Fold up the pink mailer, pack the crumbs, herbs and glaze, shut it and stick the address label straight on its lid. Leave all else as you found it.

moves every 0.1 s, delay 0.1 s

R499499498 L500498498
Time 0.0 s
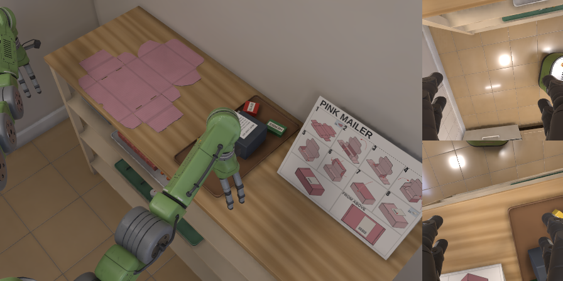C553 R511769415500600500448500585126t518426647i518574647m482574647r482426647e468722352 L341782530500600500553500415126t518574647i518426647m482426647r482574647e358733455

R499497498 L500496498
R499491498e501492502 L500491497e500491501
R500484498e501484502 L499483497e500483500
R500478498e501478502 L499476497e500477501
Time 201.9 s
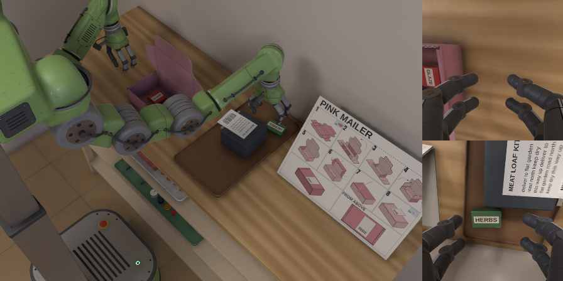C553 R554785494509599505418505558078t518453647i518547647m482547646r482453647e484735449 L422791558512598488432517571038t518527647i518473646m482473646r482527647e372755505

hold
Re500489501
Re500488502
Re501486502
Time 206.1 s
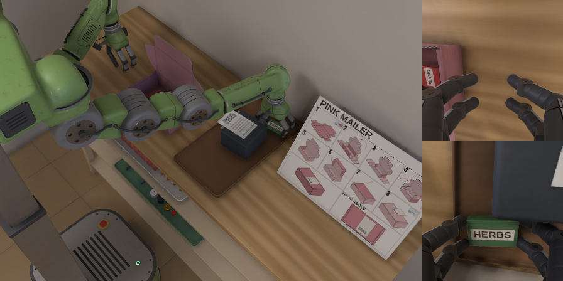C553 R559807496511599505419506558065t518459646i518541646m482540646r482459646e488731452 L422791558512598488432517571038t518527647i518473646m482473646r482527647e372755505

R497462499
R497450499500501500500
R493448497500502501500
R477459494500502501500
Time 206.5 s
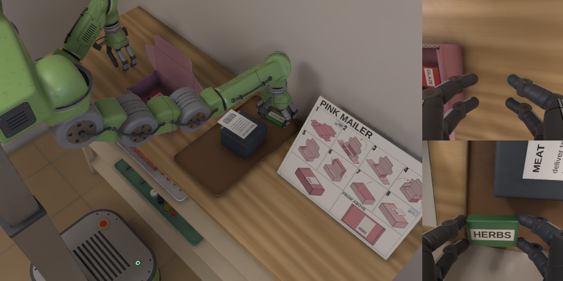C553 R559791496511599505420506559065t518459646i518541646m482540646r482459646e487733451 L422791558512598488432517571038t518527647i518473646m482473646r482527647e372755505

R459476489500502501500
R449490486500502501500
R445497485500502501500
R444500486500502502500
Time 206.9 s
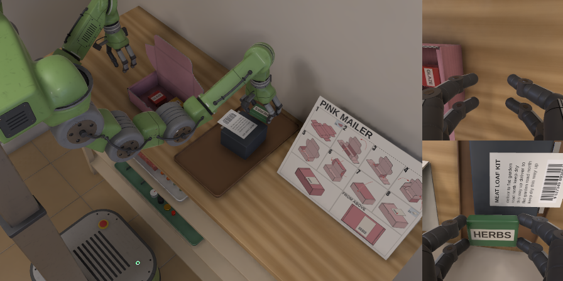C553 R542782491511599506421505562065t518459646i518541646m482540646r482459646e477743446 L422791558512598488432517571038t518527647i518473646m482473646r482527647e372755505

R444501486500503502500
R445501486
R445501486500502502500
R444501486500502502500
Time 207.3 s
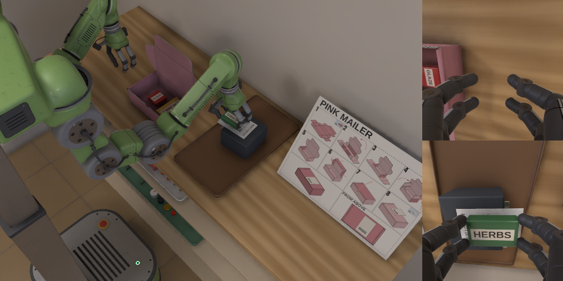C553 R518782485511599506424504564065t518459646i518541646m482540646r482459646e459753438 L422791558512598488432517571038t518527647i518473646m482473646r482527647e372755506

R444501487500502502500
R445501495500503502500
R446502505500503502500
R451502519500502502500
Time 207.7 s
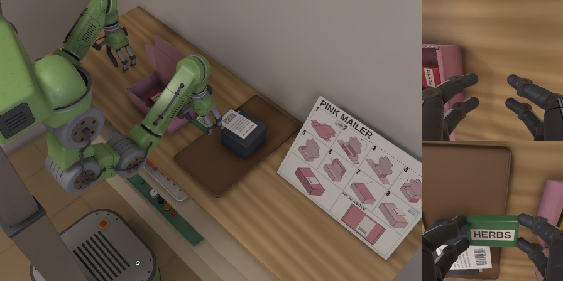C553 R494783482510599507426503568065t518459646i518541646m482540646r482459646e443756429 L422790557512598488432517571038t518527647i518473646m482473646r482527647e373755506

R457502533500502501500
R465503542500502501500
R470503547501502502500
R472502549501502502500
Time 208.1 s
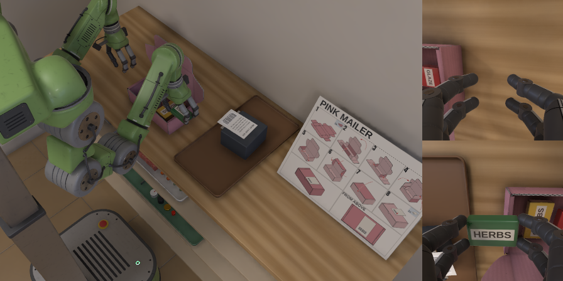C553 R477784496509599506428502570065t518459646i518541646m482540646r482459646e437757431 L422791558512598488432517571038t518527647i518473646m482473646r482527647e373755506

R473501547501502501500
R477500540501502501500
R482500532
R489499517502501500500
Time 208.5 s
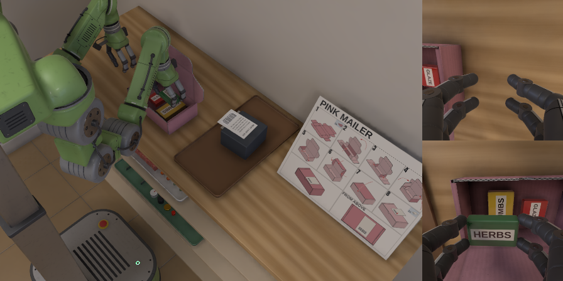C553 R466785516508600506431501572065t518459646i518541646m482540646r482459646e438756445 L422791558512598488432517571038t518527647i518473646m482473646r482527647e373755506

R496499504
hold
Re498481494
R500499499
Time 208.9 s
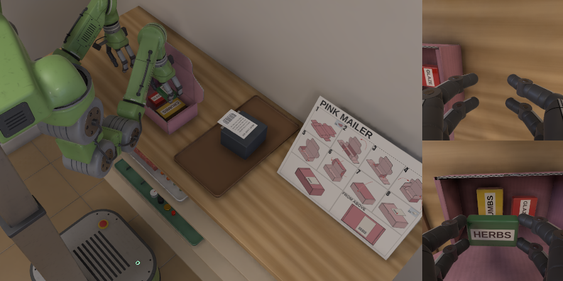C553 R464785519508599507431500573065t518459646i518541646m482540646r482459646e437757448 L422791558512598488432517571038t518527647i518473646m482473646r482527647e373755506

hold
R500506499 L502495499501508499500t500502500i500498500m500498500r500502500
R500517498 L506488498504521496500e501486499
R500525498e499513496 L508484497506530494500r500502500e500480497
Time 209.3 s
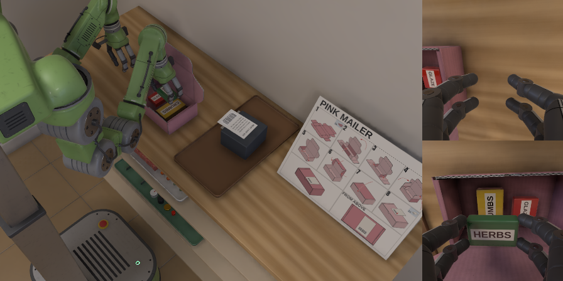C553 R464787519508599507431500572065t518459646i518541646m482540646r482459646e437757448 L422789558513598488439517577040t518528647i518472646m482472646r482527647e373754506

R500530498e498513494 L509482497506533494500e500477497
R500528498 L510482498506533494500e501479499
R499521499 L510484499506533493500e502484501
R499513499t500505500i500493500m500493500r500507500 L512485504506532492500
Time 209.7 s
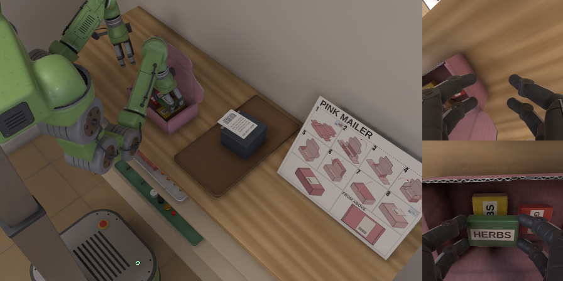C553 R464800518508599507431500573065t518459646i518541646m482540646r482459646e436763446 L427782557516598490485513598042t518529647i518471646m482471647r482529647e373745505

Rt500501500i500500501m500500501r500501500 L517486512506531491500
R500500499t500499500i500501500m500501500r500499500 L525490515506527491500
Rt500498500i500501500m500501500r500498500 L535495512505520491500
Rt500497500i500501499m500502499r500498500 L538498499503512492500
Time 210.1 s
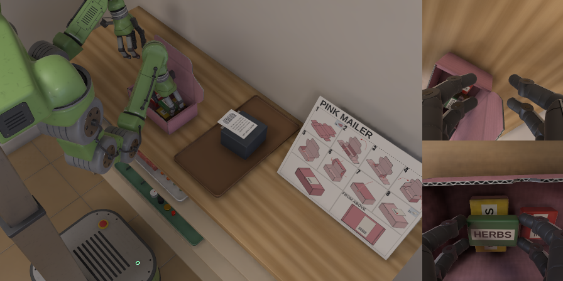C553 R464802518508599507431500573068t518458647i518542647m482542647r482458647e436765445 L434777562523597489526505597042t518529647i518471646m482471647r482529647e376740509

Rt500497500i500502500m500502500r500497500 L534499481502505496500
Rt500497500i500504500m500504500r500496500 L523499477
Rr500497500 L509499486
Ri500502500
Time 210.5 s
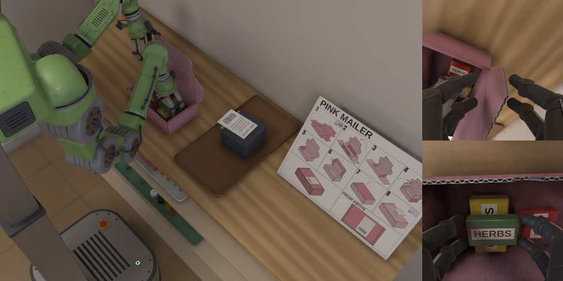C553 R465802519508599507431500573075t518455647i518545647m482545647r482454647e436765445 L449777557528596489537500593042t518529647i518471646m482471647r482529647e382742510

Rt500499500
R500500500
hold
hold
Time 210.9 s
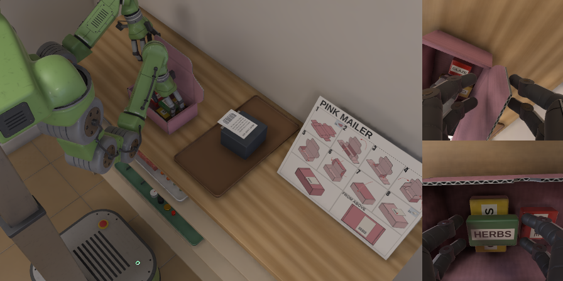C553 R464802519508599507431500572077t518454647i518546647m482546647r482454647e436765445 L449777557528595489537500593042t518529647i518471646m482471647r482529647e382742510

R501500499
hold
hold
hold
R500482499
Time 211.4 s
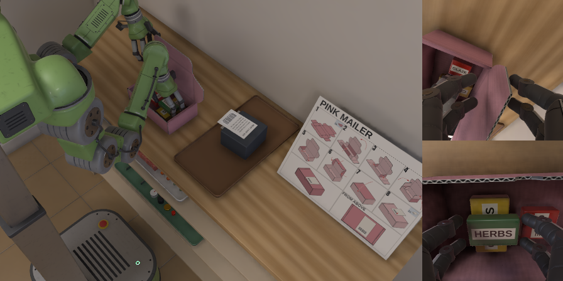C553 R465802519508599507431500573077t518454647i518546647m482546647r482454647e436765445 L449777557528595489536500593042t518529647i518471646m482471647r482529647e382742510

R501464498500499500500t500503500i500497500m500497500r500503500
R505457493500496500500t500509500i500492500m500491500r500508500
R511459487501491501500t500512500i500488500m500488500r500512500
R519470479502481501500t500512500i500488500m500488500r500512500
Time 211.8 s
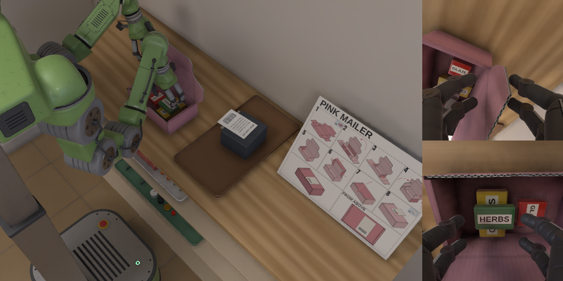C553 R466790518508599508429500571070t518457647i518543647m482543647r482456647e437760447 L449777557528595489536500593042t518529647i518471646m482471647r482529647e382742510

R525482472503472501500t500503500i500497500m500498500r500503500 L500499498
R529489468504468501500t500504499i500493499m500493499r500507499
R531492467505468501500t500502500i500498500m500498500r500502500
R532493467504468501500t500504500i500495500m500495500r500505500
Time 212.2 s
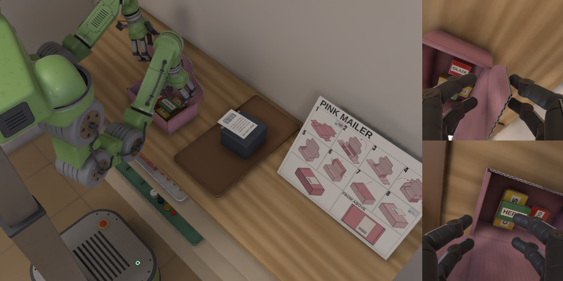C553 R476780507502599515408496540051t518467646i518534647m482534646r482466646e441755439 L449777557528595489536500593042t518529647i518471646m482471647r482529647e382742510

R532493470504468500500t500503500i500496500m500496500r500504500
R535494483506469498500t500501500i500498500m500499500r500502500
R537495499508471497500t500502500i500497500m500497500r500503500
R526497518508478496500t500501500i500500501m500500501r500500501
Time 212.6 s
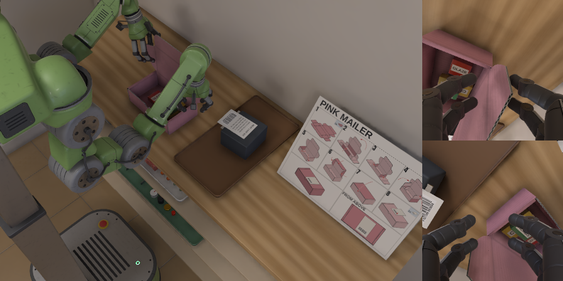C553 R491778496492597521400494493043t518470646i518529646m482529646r482471646e447751433 L449777557528595489536500593042t518529647i518471646m482471647r482529647e382742510

R510499532507485496500i500501500r500500501
R491499535505492497500i500501500m500501500r500499500
R477499531502500499500i500498499m500498499r500502499 L499499499499498499500t500499500r500499500
R477498520501514502500i500499500m500499500r500501500 L501497495497487499500i500501500m500501500
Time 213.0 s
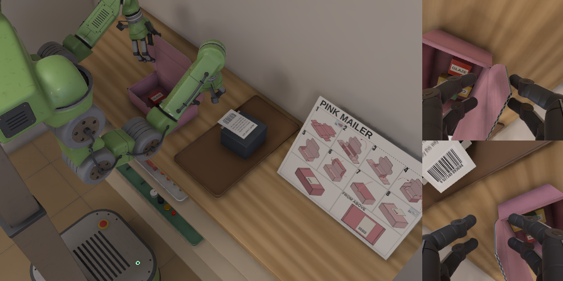C553 R497777508490595529405500468042t518471646i518529647m482529647r482471647e453750440 L450777557528595489536500593042t518529647i518471646m482471647r482529647e382742510

R485496509500526505500t500502500i500497500m500497500r500503500 L502496492494475500500t500497500i500502500m500503500r500497500
R492496499500529507500i500497500m500497500r500503500 L498497492493471502500t500497499i500503499r500496499
R496498493499527508500t500506499i500492498m500492498r500509498 L494498494492473502500t500494498i500508498m500508498r500491498
R496500491498524508500t500504500i500496500m500496500r500504500 L493499495492476502500t500491497i500512497m500512496r500487496
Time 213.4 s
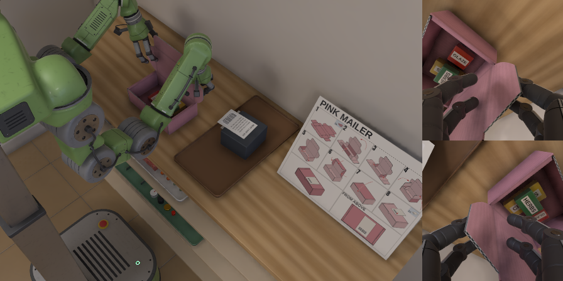C553 R490776513493595531400494498038t518473646i518526647m482526647r482474647e450753441 L450776555531595491507507600038t518527647i518473646m482473646r482526647e381745508

R493500493498523508500t500501500i500498500m500497500r500502500 L493499494492477502500t500492498r500490497
R491500495499523508500t500503499i500495499m500493498r500505499 L494499492492477502500t500493498i500507498m500513496r500493498
R489500496499523508500t500507498i500490497m500487496r500510497 L495499490493477502500m500510498r500497500
R489500498498522508500i500490497r500510497 L498500489493477503500t501492499i500505500m500511498r500496500
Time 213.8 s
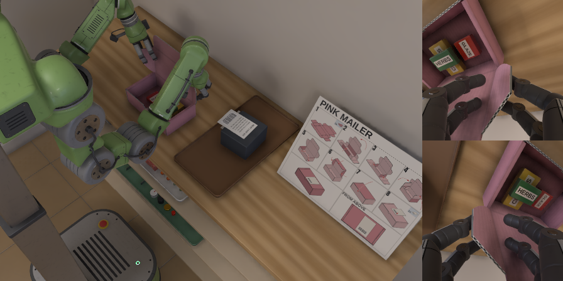C553 R487776510493595532408482534031t518475646i518522646m482524647r482479646e449756439 L447776552531595491471518594022t518522645i518484643m482479645r482515643e379747506

R490500501498522507500t500509498i500491498m500488497r500509497 L501500489492478503500t501492499i500504500r500496500
R491499504498522507500t501508498i500494498m500491497r500506498 L503500490492479502500t500492498i500504499m500508498r500496499
R493500504499519507500t501508498i500495499m500492498r500505499 L503500492494481502500t500493498i500504499m500507498r500496499
R495500503500512504500 L503500494496487501500t500497500i500499501m500501501r500500501
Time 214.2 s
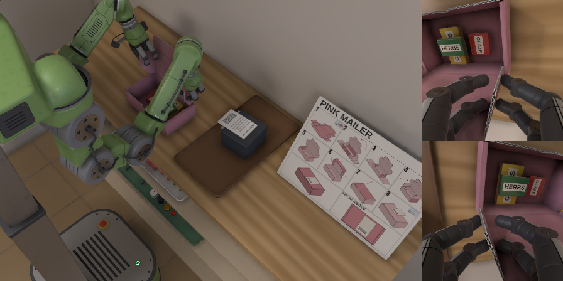C553 R483776511493595531426474563013t518481645i518510643m482512643r482490643e447757440 L447776548531595491442526577012t518516645i518488643m482487643r482511643e379750504

R498500499500503501500t500502500i500501501m500499501r500501501 L500500498499497500500t500499501
R507504486500485497500t500499500m500502500r500501500e501501500 L487504508503515499500t500501500i500499500m500498500r500499500e494494501
R514508473501468492500t500497500i500502500r500499499 L474509516508532499500t500501499r500499499
R513508467503461491500t500496500i500502499m500502499r500498499 L469509514509539497500t500502499i500499499m500498499r500501499
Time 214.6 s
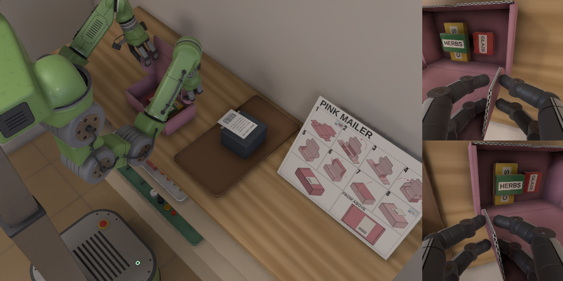C553 R483777509492595531428474564009t519484645i518509643m482511643r482490643e447759439 L446777549531595491440527575011t518515645i518488643m482488644r482512644e378749504

R508508467504461492500t500497500i500503500m500497498r500497500 L469507510508539495500t500503500i500498500r500503500
R511506472506461493500t500497500i500503500m500500499r500496500 L473505513507539494500t500503500i500497500m500500499r500504500
R519506479506460493500t500495501i500510502m500507502r500491502 L480506519507540493500t500506501i500492502m500494501r500509501
R528506491507460492500i500511503m500509503r500490503 L493506528507539492500t500506501i500490502m500492502r500510502
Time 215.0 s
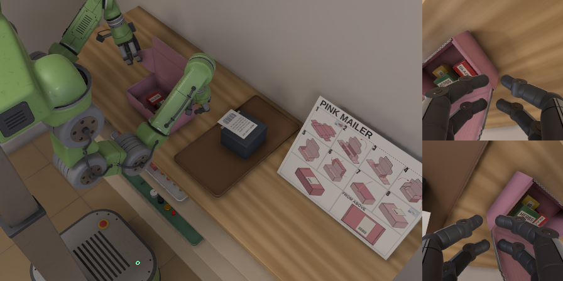C553 R488780496486594531402482510016t519480645i518512643m482514643r482488643e447757431 L433780554530594484494518598015t518518645i518487643m482485643r482514643e372746505

R533505503508461492500i500510503m500508503r500491503 L505505533507539491500t500506502i500491503m500492503r500509503
R530504514510463493500t500498501i500506502m500506502r500493502 L516504529506538490500i500494502m500494502r500506502
R521502519511466494500i500504501 L521502519506534489500i500496501
R510500513507479496500 L514499509504521493500i500497501m500498501
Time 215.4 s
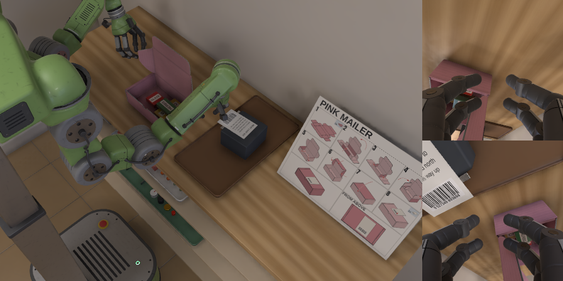C553 R501783497476592532412494452031t519476646i518523646m482523646r482477646e457751434 L434783567531592474552506585032t518525646i518477646m482477646r482524646e377740517

R501498503503493498500m500502500 L504498501502507497500
hold
L498498497r500501500
Rt500499500r500499500
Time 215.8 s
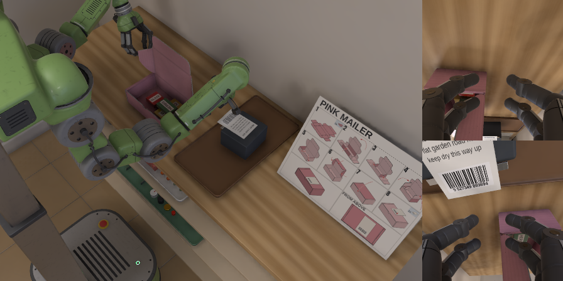C553 R504783501473590533423500436034t519475646i518525646m482526646r482475646e460749436 L438783569532590472567500574035t518525647i518474647m482474647r482525646e379738521

hold
R500501501 L501501501
R500500501 L501501500
hold
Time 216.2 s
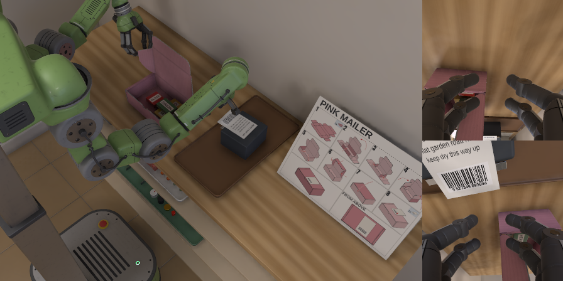C553 R504783501473590533423500437035t519474646i518525646m482526646r482474646e460750437 L438783569532591472567500574035t518526647i518474647m482474647r482526646e379738521

hold
hold
hold
R489500505500496501500 L506500489499505500500
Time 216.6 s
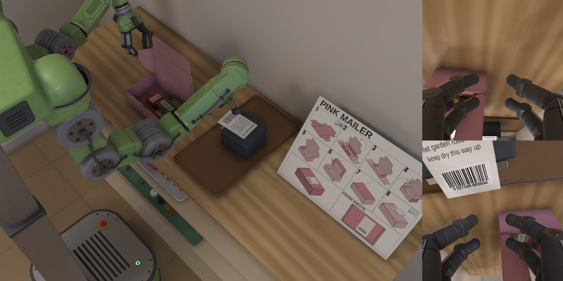C553 R504783501473590533423500437035t519474646i518525646m482526646r482474646e461750437 L438783569532591472567500574035t518526647i518474647m482474647r482526646e379738521

R478500511500493502500 L513500478498509500500
R475500513500495501500 L514500474
R476500513 L512499475500502500500
R477499513 L511498476m500499500
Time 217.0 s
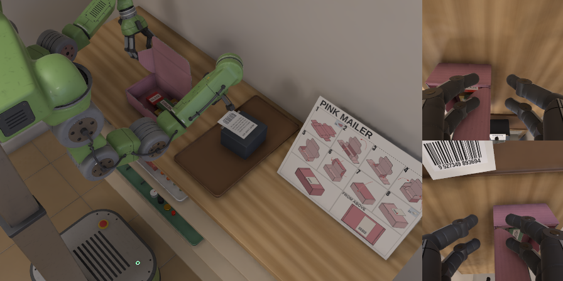C553 R497783505470590531427499432035t519474646i518525646m482526646r482474646e458750438 L443784562529590468573501569035t518526647i518474647m482474647r482526646e381738519

R479498513t500502500i500498500m500498500r500502500 L511498478t500497500i500503500m500502500r500498500
R483499513i500497500m500496500r500503500 L512499481t500497499i500504499m500505499r500496499
R487500512t500508498i500489497m500488497r500511497 L512500485t500491498i500512497m500513497r500488497
R490499511t500514495i500480493m500480493r500520493 L511500489t500485495i500521493m500521493r500480493
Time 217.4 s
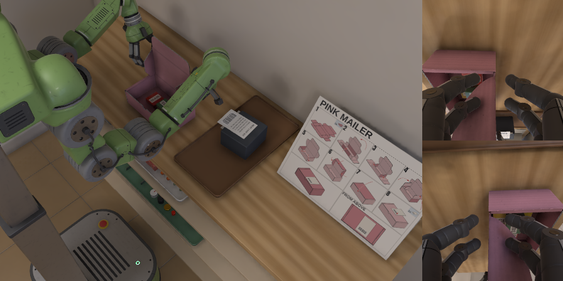C553 R488783511470590531427499432033t519475646i518524646m482524646r482476646e454752440 L448783553529590468573501568031t518523647i518476646m482477646r482524646e382740514

R493499510t500514495i500481493m500480493r500519493 L509500491t500486495i500519493m500519493r500481493
R494499507t500511496i500484493m500481492r500518493 L507499492t500489495i500517493m500520491r500480492
R494499504t500507498i500490496m500484493r500515494 L504499493t500493497i500510495m500517492r500483493
Rt500510497i500488496m500482492r500517493 Lt500493498i500509497m500515494r500485495
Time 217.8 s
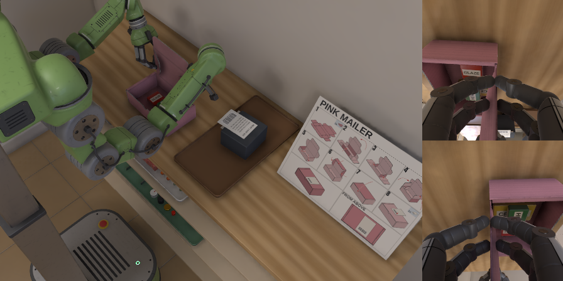C553 R485783515470590531427499432000t519490641i518504639m482510642r482491641e454752442 L452783550529590468573501568000t518509641i518496640m482492642r482510641e384741513

R496499501t500503500i500496500m500490497r500509498 L501498496t500499501i500499502m500505499r500495500
Rt500507498i500490496m500483493r500517493 Lt500506504i500490506m500495504r500505504
Rt500508497i500489495m500482492r500518492 Lt500507503i500489505r500505503
Rm500482491 Lt500502501i500497501m500501500r500499500
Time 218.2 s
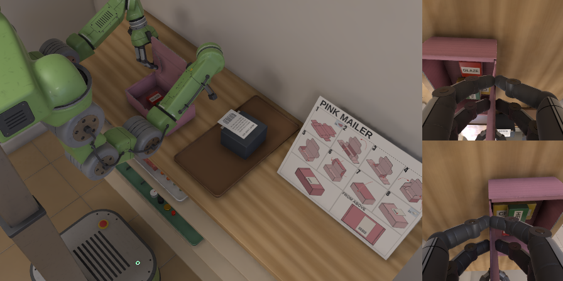C553 R484783516470590531427499432000t519492642i518502640m482509643r482491642e453752442 L453783549529590468573501568000t518510643i518494642m482490643r482511644e384741512

Lt500491496i500512494m500515493r500487494
Lt500484492i500523488m500524487r500477488
Lt500487494i500518491m500521489r500480490
Rt500509495i500489494 Li500513493r500482491
